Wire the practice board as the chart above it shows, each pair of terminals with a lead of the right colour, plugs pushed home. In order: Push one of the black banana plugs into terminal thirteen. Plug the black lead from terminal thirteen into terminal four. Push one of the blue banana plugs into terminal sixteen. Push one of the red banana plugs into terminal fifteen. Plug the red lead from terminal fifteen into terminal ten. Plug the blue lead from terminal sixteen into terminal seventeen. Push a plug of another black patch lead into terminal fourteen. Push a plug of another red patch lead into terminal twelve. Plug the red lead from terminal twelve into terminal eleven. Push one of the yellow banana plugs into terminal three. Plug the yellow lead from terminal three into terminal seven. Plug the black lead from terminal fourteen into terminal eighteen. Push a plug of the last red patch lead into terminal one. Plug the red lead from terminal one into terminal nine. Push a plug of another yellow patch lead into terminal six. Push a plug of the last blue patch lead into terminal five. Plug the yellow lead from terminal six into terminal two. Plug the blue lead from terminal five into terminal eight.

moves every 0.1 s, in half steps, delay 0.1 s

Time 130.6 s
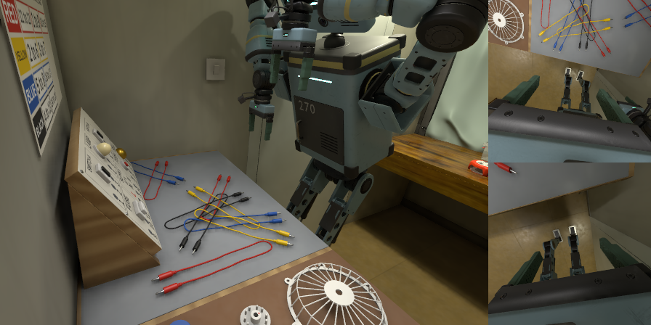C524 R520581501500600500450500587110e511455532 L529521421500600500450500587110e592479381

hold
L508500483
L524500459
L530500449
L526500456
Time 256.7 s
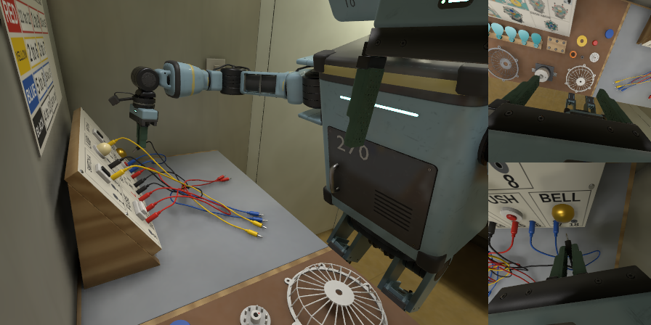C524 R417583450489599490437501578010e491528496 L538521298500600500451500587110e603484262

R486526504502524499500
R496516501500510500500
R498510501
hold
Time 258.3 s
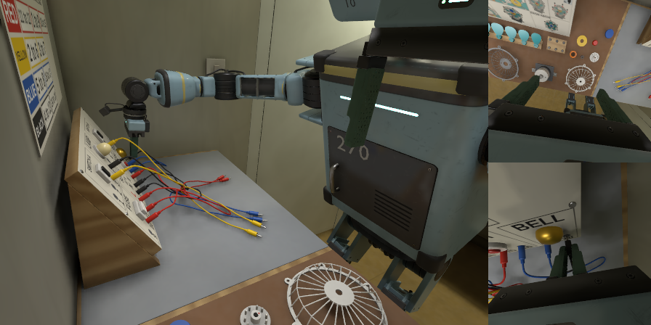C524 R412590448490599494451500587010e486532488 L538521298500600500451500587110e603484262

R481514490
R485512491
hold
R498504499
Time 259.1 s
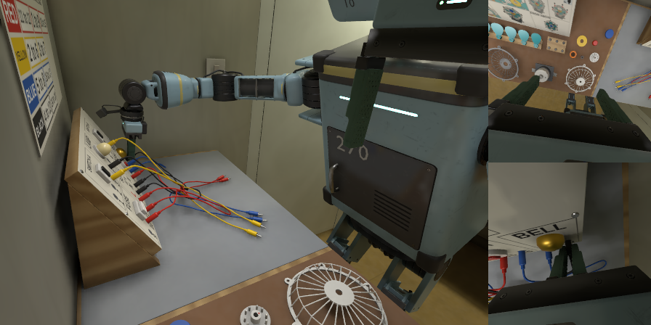C524 R410591447490599494451500587010e485533486 L538521298500600500450500587110e603484262

R502498499500500500510
R502498499500500500507
hold
hold
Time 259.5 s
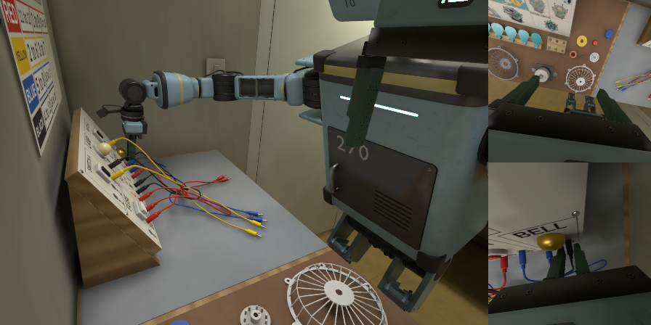C524 R411591447490599494451500587017e485533486 L538521298500600500451500587110e603484262

R501496502
R503490503
R512478505498492501500
R524464506497478503500
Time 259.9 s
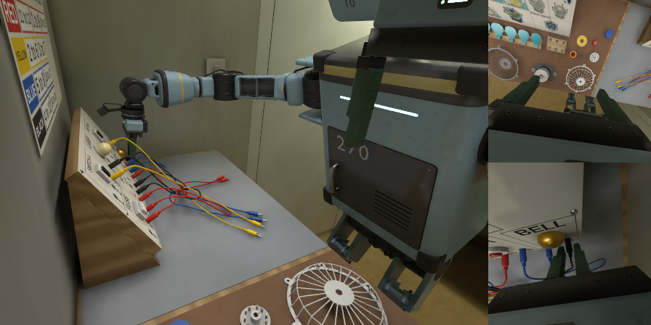C524 R411590447490599494450500587017e485532487 L538521298500600500451500587110e603484262

R535456507495460505505
R543456505493442506500e534474549
R552462503493430506500e538478550
R558468501491428506500
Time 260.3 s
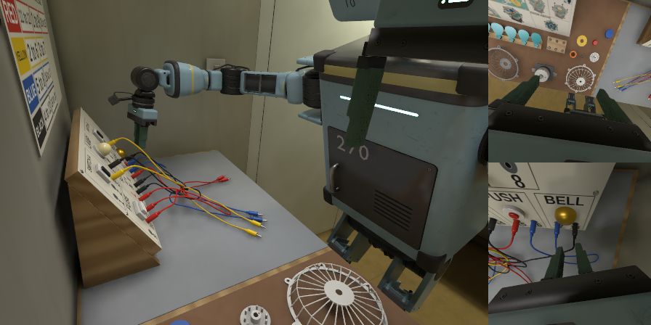C524 R419580449489598486423500564022e491528495 L538521298500600500451500587110e603484262

R562476500488428503500
R566482499488428501500
R568488499488428501500
R572494498487428499500
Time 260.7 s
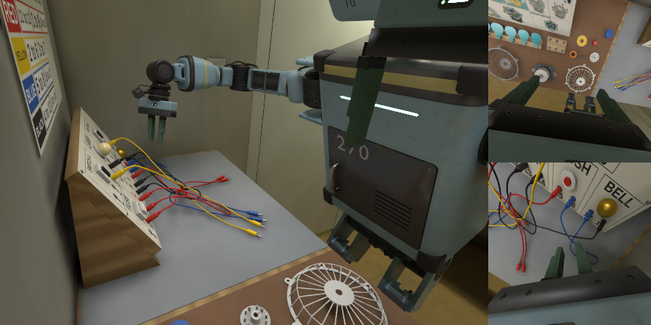C524 R433575449496596474401500515022e499526505 L538521298500600500451500587110e603484262

R572498498489428497500
R572502498489428497500
R572506498488428495500
R572510500488428493500
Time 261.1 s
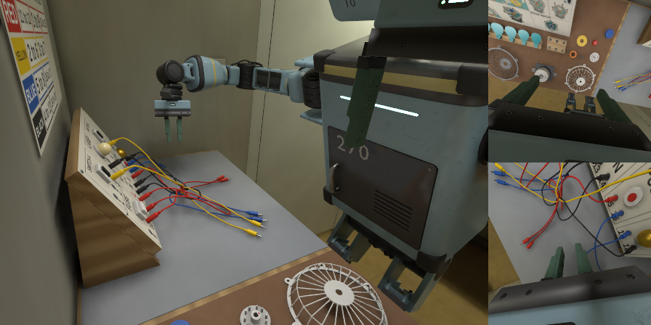C524 R449575448514594468408500461022e505524510 L538521298500600500451500587110e603484262

R570512500490428492500
R570516500492428492500
R568520501493428489500
R567522503495428489500
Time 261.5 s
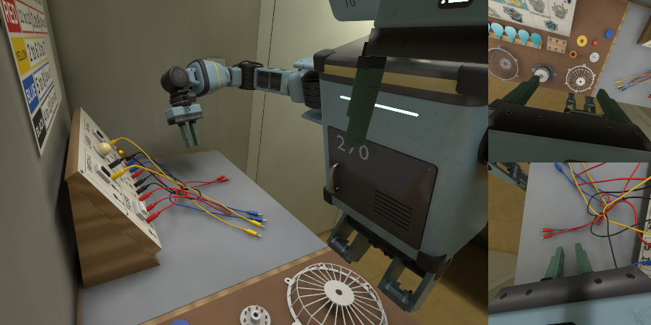C524 R465578448535590475442500419022e506524511 L538521298500600500451500587110e603484262

R565526504495428489500
R561530505497428488500
R557534506499430488500e478512481
R553538507501428487500e476514477
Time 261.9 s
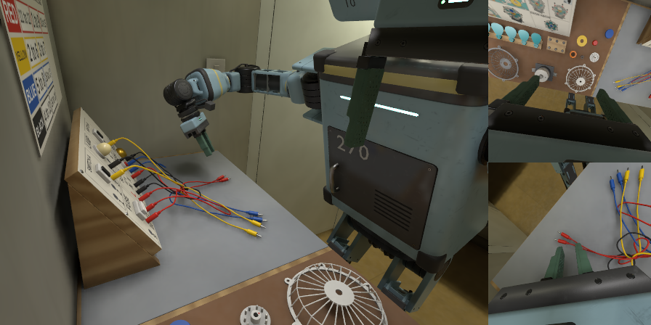C524 R479584449551586496492500400022e503527509 L538521298500600500451500587110e603484262

R545544507503428487500
R539550506505428488500
R527546507504436491500
R514538507504450493500
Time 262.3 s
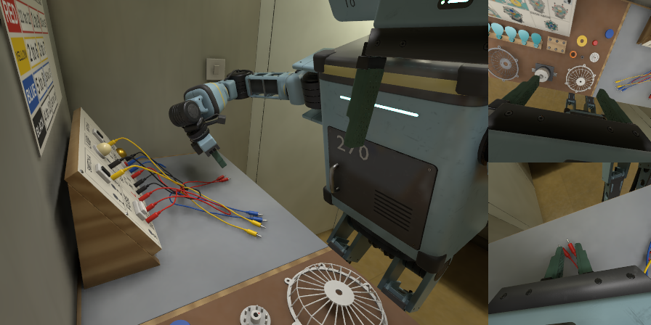C524 R488594451552581527545500411022e498532503 L538521298500600500451500587110e603484262

R505528505503466495500
R502518501501482498500
R501510502
hold
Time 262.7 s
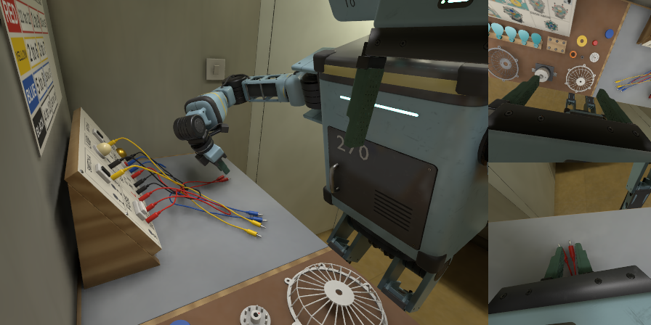C524 R490599452548579539564500423022e494536499 L538521298500600500451500587110e603484262

R500502500
hold
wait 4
R520516511500500500497
R537534521
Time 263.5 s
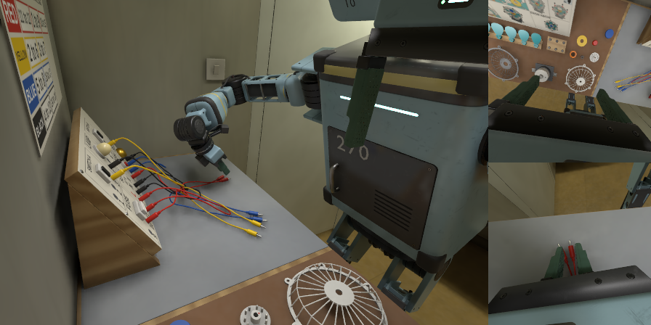C524 R490600452547579539563500423022e494536499 L538521298500600500451500587110e603484262

R527538518
R508534508
R500524500
R497512497
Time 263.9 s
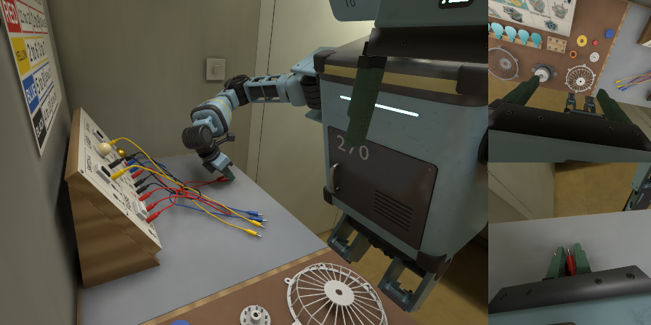C524 R495608455548579539563500423019e497537501 L538521298500600500451500587110e603484262

R490504492
R481502484
R474502478
R474502478
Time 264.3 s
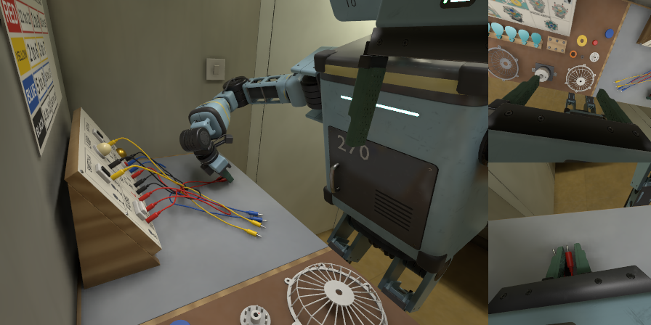C524 R493609453548578539563500423019e495538499 L538521298500600500451500587110e603484262

R484504488
R492506494
R495506497499500502481
hold
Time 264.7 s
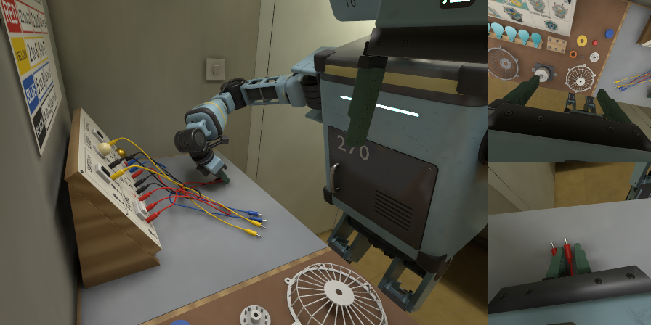C524 R491609451548578539564500423019e493540497 L538521298500600500451500587110e603484262

R496506499501500502500
hold
hold
hold
R498494501
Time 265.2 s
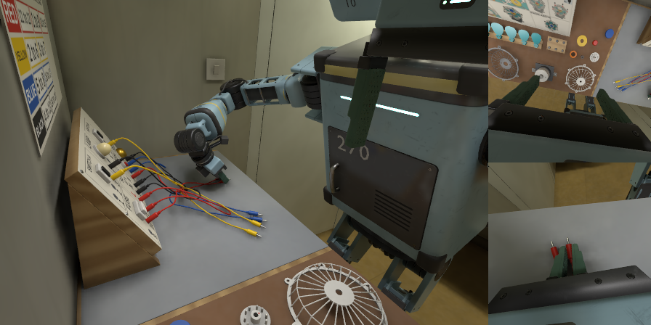C524 R490609451548578539564500423010e493540496 L538521298500600500451500587110e603484262

R498480499499504502500
R498454492499516502500e503474510
R499434480497530505500
R497426464496550507500
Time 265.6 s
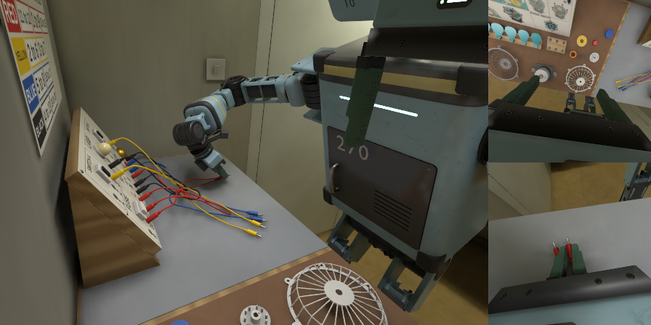C524 R490602449549580535557500418010e494537498 L538521298500600500451500587110e603484262

R492426454496566507500
R488430445496570509500
R486434438499570511500
R482438432499572511500
